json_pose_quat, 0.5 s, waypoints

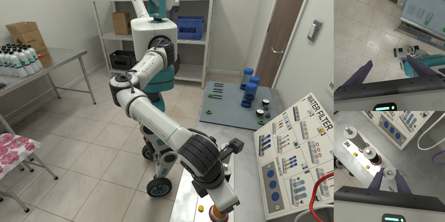R 110 -762 130, 38 5 -93, 15 -99 0, 41. L 223 299 377, 0 0 -100, 0 -100 0, 128. Base. Camera -83 -976 633, 15 79 -59, 98 -21 -3
{"right": {"position": [0.110, -0.762, 0.130], "rotation": [0.013, -0.978, -0.073, -0.193], "gripper": 0.041}, "left": {"position": [0.223, 0.299, 0.377], "rotation": [0.000, 1.000, 0.000, 0.000], "gripper": 0.128}, "base": [0.000, 0.000, 0.000]}

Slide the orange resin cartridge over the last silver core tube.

{"right": {"position": [0.110, -0.762, 0.129], "gripper": 0.056}}
